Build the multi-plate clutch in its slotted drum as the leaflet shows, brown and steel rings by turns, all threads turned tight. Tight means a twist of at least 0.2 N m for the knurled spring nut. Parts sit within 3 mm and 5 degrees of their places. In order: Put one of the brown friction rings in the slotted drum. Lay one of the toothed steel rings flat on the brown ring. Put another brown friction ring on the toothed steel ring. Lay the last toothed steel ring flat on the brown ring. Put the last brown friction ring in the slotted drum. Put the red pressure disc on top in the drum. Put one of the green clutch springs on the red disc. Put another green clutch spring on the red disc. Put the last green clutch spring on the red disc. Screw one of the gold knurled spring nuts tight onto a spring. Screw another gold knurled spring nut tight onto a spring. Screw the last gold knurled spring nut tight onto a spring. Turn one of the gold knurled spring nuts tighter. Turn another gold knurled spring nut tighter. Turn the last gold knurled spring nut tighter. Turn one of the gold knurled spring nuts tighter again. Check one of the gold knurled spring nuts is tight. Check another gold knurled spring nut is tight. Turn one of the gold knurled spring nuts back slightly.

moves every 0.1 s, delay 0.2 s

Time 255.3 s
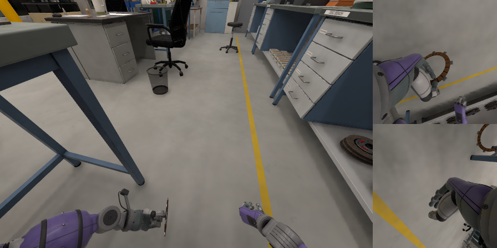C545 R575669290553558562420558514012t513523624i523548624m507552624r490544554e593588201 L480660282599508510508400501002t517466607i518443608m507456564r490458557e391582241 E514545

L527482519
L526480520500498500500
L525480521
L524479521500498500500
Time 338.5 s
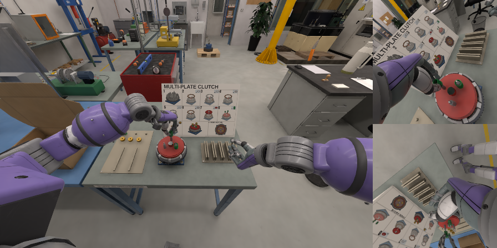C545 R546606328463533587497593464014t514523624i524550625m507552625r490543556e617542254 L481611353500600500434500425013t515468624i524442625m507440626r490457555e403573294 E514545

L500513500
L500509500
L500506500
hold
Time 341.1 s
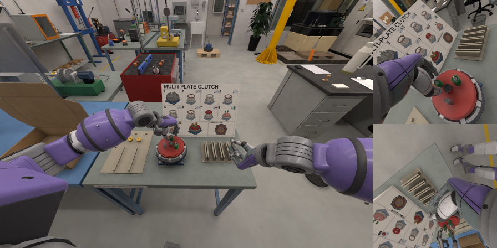C545 R546606328463533587497593464014t514523624i524550625m507552625r490543556e617542254 L481617353500600500434500425033t515477625i524429625m507429625r490459566e403574292 E514545

L467489511500488501500
L456495515500483500500
L449500517500481500500e479482487
L446502519500480500500
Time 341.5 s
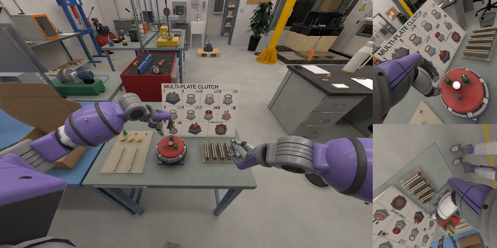C545 R546606328463533587497593464014t514523624i524550625m507552625r490543556e617542254 L473610356500600500443500418033t515477625i524429625m507429625r490459566e399570291 E514545

L447503518500480500500
L447505518500480500500
L448508518500482500500
L448513518500483501500
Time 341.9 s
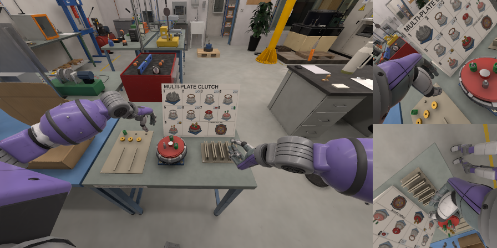C545 R546606328463533587497593464014t514523624i524550625m507552625r490543556e617542254 L451611363500600500468500405033t515477625i524429625m507429625r490459566e391564286 E514545

L450516517500484501500
L450519517500484501500
L452521516500485500500
L457522515500486500500
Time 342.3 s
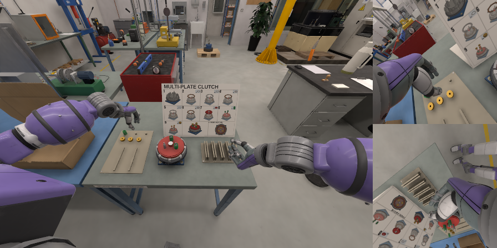C545 R546606328463533587497593464014t514523624i524550625m507552625r490543556e617542254 L430616371500600500492500400033t515477625i524429625m507429625r490459566e388561283 E514545

L464523512501489501500
L475523509501492501500
L485520505
L495514502500498500500
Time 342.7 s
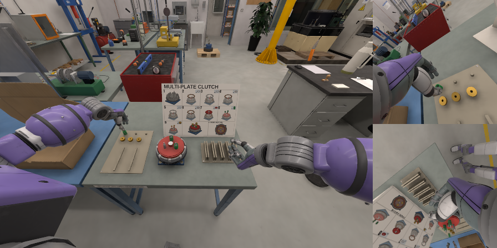C545 R546606328463533587497593464014t514523624i524550625m507552625r490543556e617542254 L412624377500600500511500401033t515477625i524429625m507429625r490459566e389564283 E514545

L499508500
L501504500
hold
hold
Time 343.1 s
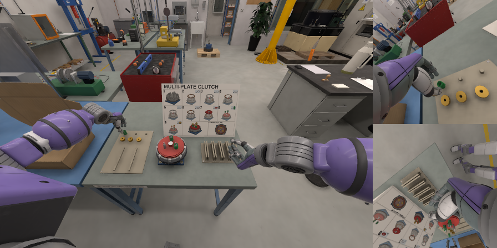C545 R546606328463533587497593464014t514523624i524550625m507552625r490543556e617542254 L408631378500600500516500401033t515477625i524429625m507429625r490459566e391567283 E514545

L500500500
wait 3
L500502501
L500504501
L500507501
L499509501
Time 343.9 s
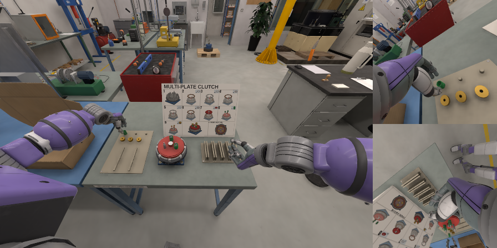C545 R546606328463533587497593464014t514523624i524550625m507552625r490543556e617542254 L408631378500600500516500401033t515477625i524429625m507429625r490459566e392567284 E514545

L500510501
L500510501
L500508501
L500505500
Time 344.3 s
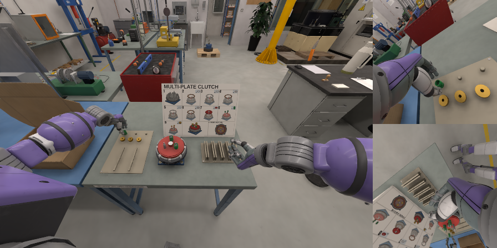C545 R546606328463533587497593464014t514523624i524550625m507552625r490543556e617542254 L408635379500600500516500401033t515477625i524429625m507429625r490459566e393569284 E514545

L500502500
hold
hold
hold
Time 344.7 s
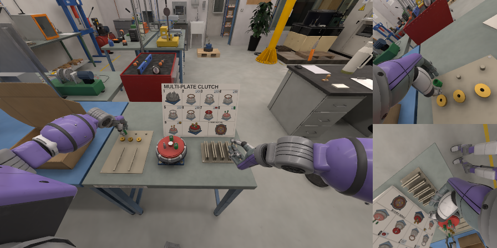C545 R546606328463533587497593464014t514523624i524550625m507552625r490543556e617542254 L408637379500600500516500401033t515477625i524429625m507429625r490459566e394570284 E514545

Lt500494500i500504500m500505500
hold
Lt500495500i500504500m500505500
Lt500495500i500504500m500505500
Lt500496500i500504500m500505500
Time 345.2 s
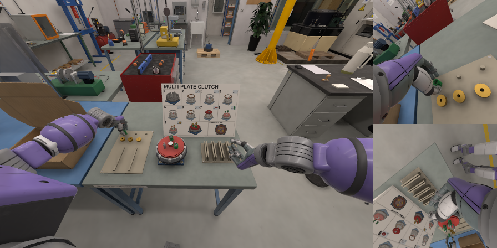C545 R546606328463533587497593464014t514523624i524550625m507552625r490543556e617542254 L408637379500600500516500401024t515472625i524433625m507433625r490459566e394570284 E514545

Lt500496500i500505500m500505500
Lt500495500i500505500m500505500
Lt500500499i500505500m500500499
Lt500500499i500505500m500500499
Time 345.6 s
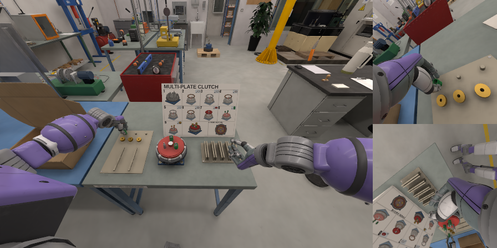C545 R546606328463533587497593464014t514523624i524550625m507552625r490543556e617542254 L408637379500600500516500401016t515469625i524438625m507438626r490459566e394570284 E514545

Li500505500
Lt500493499i499501500m500503500
Lt501488498i499501499m499505499r500500497
L500498500t501492498i499500499m499503499
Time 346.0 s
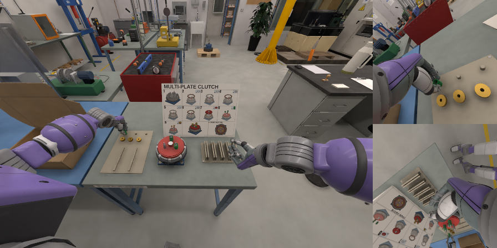C545 R546606328463533587497593464014t514523624i524550625m507552625r490543556e617542254 L408637379500600500516500401015t515470624i525443626m507438625r490459566e394570284 E514545

L499495500t501493498i499502498m500504498r500500497
L500488500t500493498i499504498m500505498r500500497
L502480498t500492498
L508474495m500505498r500500497
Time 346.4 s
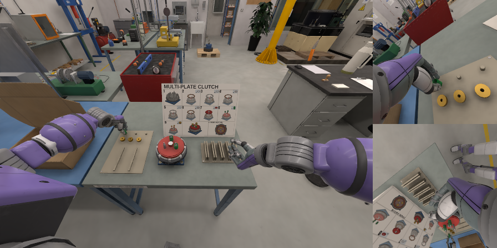C545 R546606328463533587497593464014t514523624i524550625m507552625r490543556e617542254 L408636379500600500516500401013t516467624i524441625m506438625r490459563e394570284 E514545

L516470491t500491498r500499497
L524470487e490484496
L532469482t500490497i499505499m499506498r500499497
L536470480t500489497
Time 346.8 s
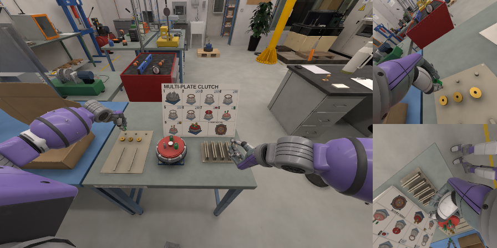C545 R546606328463533587497593464014t514523624i524550625m507552625r490543556e617542254 L413625376500600500516500401013t515467624i524441625m507439625r490459559e390565283 E514545

L539470478m500507497r500499498
L539473478m500507497
L542475477
L543481476
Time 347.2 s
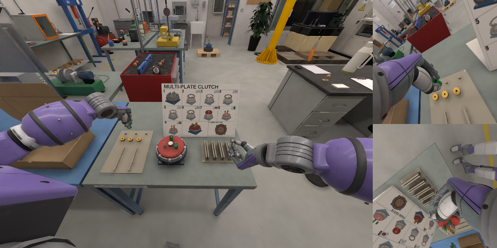C545 R546606328463533587497593464014t514523624i524550625m507552625r490543556e617542254 L427612368500600500516500401012t515467624i523441625m506439625r490458556e387561282 E514545

L545487475
L546493474
L548497474
L547501474
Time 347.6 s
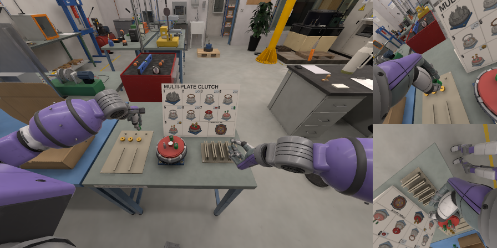C545 R546606328463533587497593464014t514523624i524550625m507552625r490543556e617542254 L445606358500600500516500401012t515467625i523441625m506439625r490457556e390563284 E514545

L547502474
L544502476e529522515
L536503480e526517513
L525504486
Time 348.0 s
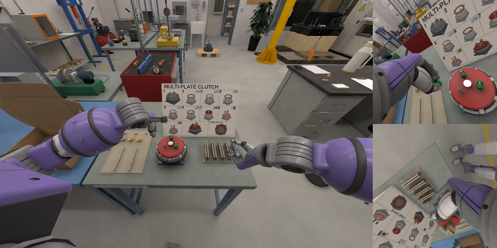C545 R546606328463533587497593464014t514523624i524550625m507552625r490543556e617542254 L464606347500600500516500401012t515467625i523441625m506439625r490457556e400574289 E514545

L515503492
L506502497
L502502498
hold
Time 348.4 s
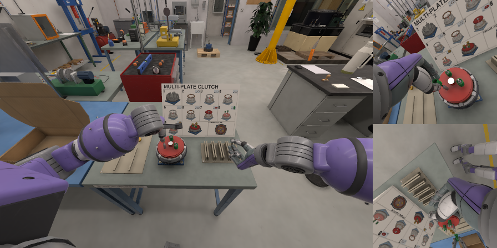C545 R546606328463533587497593464014t514523624i524550625m507552625r490543556e617542254 L474606341500600500516500401012t515467625i523441625m506439625r490457556e408579293 E514545

hold
hold
L500500500
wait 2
L500501500
L501502500
L501506500
L500508500
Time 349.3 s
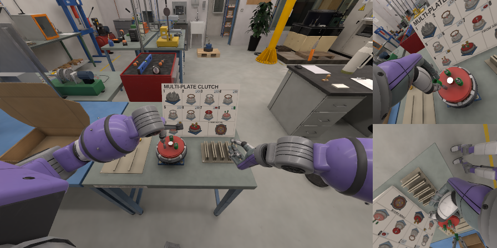C545 R546606328463533587497593464014t514523624i524550625m507552625r490543556e617542254 L474607341500600500516500401012t515467625i523441625m506439625r490457556e409580293 E514545

L500511500t499489497m500507497
L500513500
L500515500
L500516500
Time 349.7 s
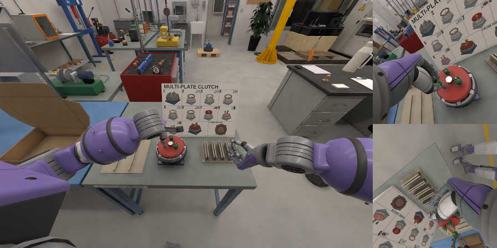C545 R546606328463533587497593464014t514523624i524550625m507552625r490543556e617542254 L474610341500600500516500401012t515467625i523441625m506439625r490457556e409581292 E514545

L500514500
L500512500501500500500
L500509499
L500506500
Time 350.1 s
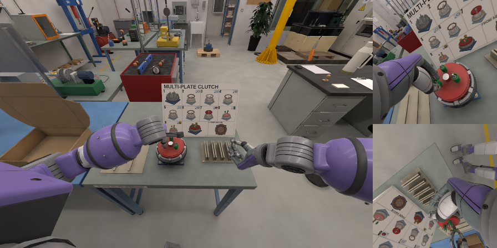C545 R546606328463533587497593464014t514523624i524550625m507552625r490543556e617542254 L474616341500600500516500401012t514467625i523442625m507439625r490457556e408582290 E514545

hold
hold
hold
Lt500494498i500502499m500504498
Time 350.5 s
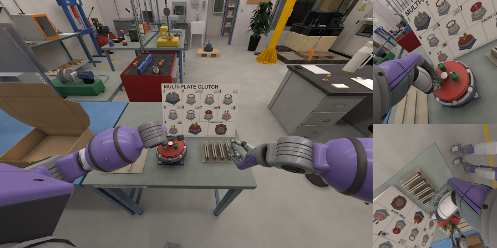C545 R546606328463533587497593464014t514523624i524550625m507552625r490543556e617542254 L474619341500600500516500401012t514467625i523442625m507439625r490457556e408583289 E514545

Lt500501500i500501500m500501500
Li500499500m500499500
Lt500501500i500498500m500498500
Lt500502500i500497500m500498500
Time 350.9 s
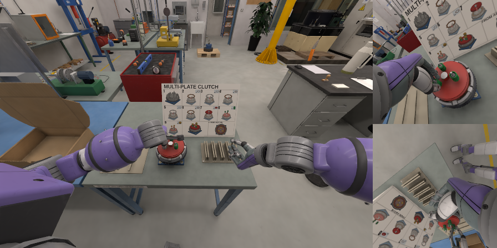C545 R546606328463533587497593464014t514523624i524550625m507552625r490543556e617542254 L474619341500600500516500401014t514469625i524441625m507438626r490457556e408583289 E514545

Lt500503500i500497500m500497500
Lt500507500i500491500m500492500r500501504
Lt500509500i500489500m500491500r500502506
Lr500502507
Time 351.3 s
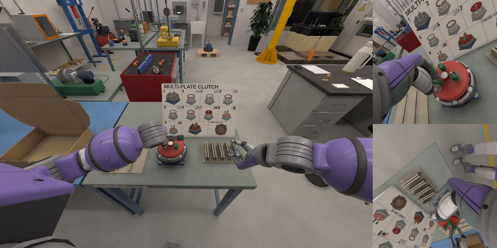C545 R546606328463533587497593464014t514523624i524550625m507552625r490543556e617542254 L474619341500600500516500401020t514472625i524438625m507435626r490457556e408583289 E514545

Lt501503500r500501505
Lr500500504
hold
hold
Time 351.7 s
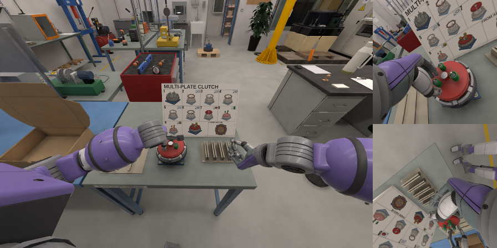C545 R546606328463533587497593464014t514523624i524550625m507552625r490543556e617542254 L474619341500600500516500401037t515479625i524428625m507427626r490460564e408583289 E514545

hold
L500498500
L500495500
L499489500
L497484502
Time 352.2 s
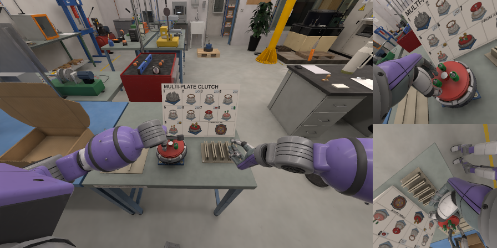C545 R546606328463533587497593464014t514523624i524550625m507552625r490543556e617542254 L474619341500600500516500401037t515479625i524428625m507427626r490459566e408583289 E514545

L491482506
L482485511499499500500e487484502
L470489517500498500500e479480498
L461496523500497500500e475478492
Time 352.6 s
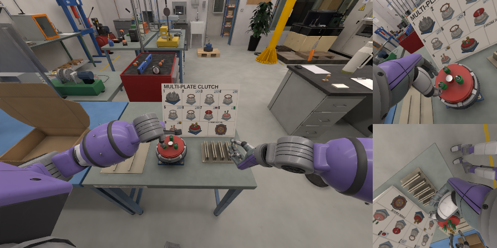C545 R546606328463533587497593464014t514523624i524550625m507552625r490543556e617542254 L472612343500600500516500401037t515479625i524428625m507427626r490459566e407581290 E514545

L455505526500497500500
L455508527500497500500
L455519526500497500500
L458524525
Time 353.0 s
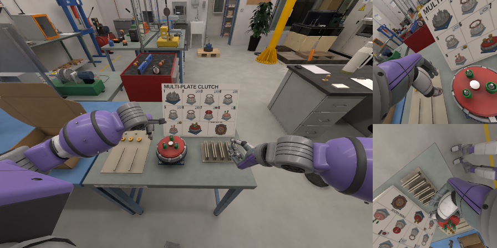C545 R546606328463532587497593464014t514523624i524550625m507552625r490543556e617542254 L456612353500600500520500402037t515479625i524427625m507427626r490459566e398573288 E514545

L460530523501498500500
L465533520
L472534516500498500500
L481531512
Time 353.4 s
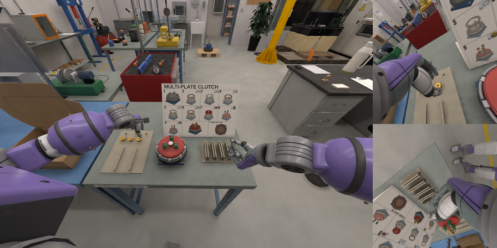C545 R546606328463533587497593464014t514523624i524550625m507552625r490543556e617542254 L439622363500600500523500403037t515479625i524427625m507427626r490459566e393569284 E514545

L490524506
L496517502
L500509500
hold
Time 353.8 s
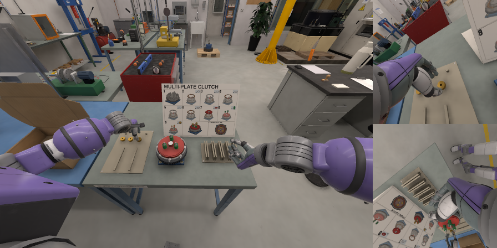C545 R546606328463533587497593464014t514523624i524550625m507552625r490543556e617542254 L432634367500600499524499403037t515479625i524427625m507427626r490459566e394572282 E514545

L500501500
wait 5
L500502500
L500504500
L500507500
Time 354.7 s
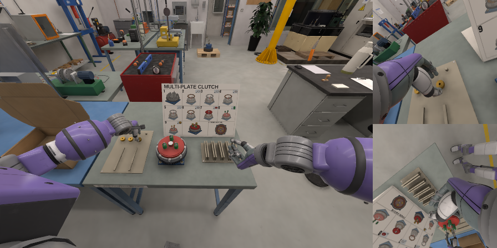C545 R546606328463533587497593464014t514523624i524550625m507552625r490543556e617542254 L432635367500600500524500403037t515479625i524427625m507427626r490459566e394573282 E514545

L500509500
L500511500
L500510500
L501508500
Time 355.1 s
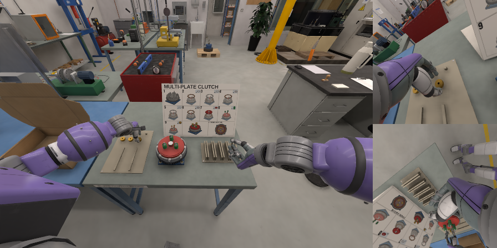C545 R546606328463533587497593464014t514523624i524550625m507552625r490543556e617542254 L432638367500600500524500403037t515479625i524427625m507427626r490459566e395574282 E514545

L501505500
hold
hold
Lt500496500i500503500m500503500
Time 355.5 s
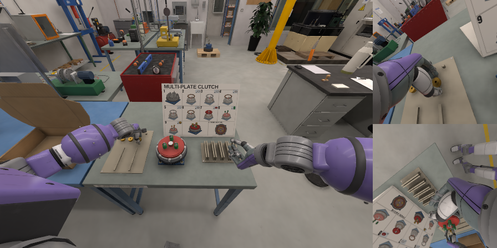C545 R546606328463533587497593464014t514523624i524550625m507552625r490543556e617542254 L432641367500600500524500403037t515479625i524427625m507427626r490459566e396576282 E514545

Lt500494500i500505500m500506500
Lt500494500i500505500
Lt500494500i500505500m500506500
Lt500494500i500505500m500506500
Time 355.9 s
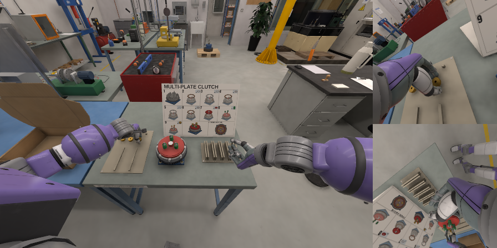C545 R546606328463533587497593464014t514523624i524550625m507552625r490543556e617542254 L432641367500600500524500403029t515475625i524431625m507431626r490459566e396576282 E514545

Lt500494500i500505500m500506500
Lt500499499i500505500m500501499
Lt500494498i500502499m499503498
Lt501488496i499503498m499505497r500500498
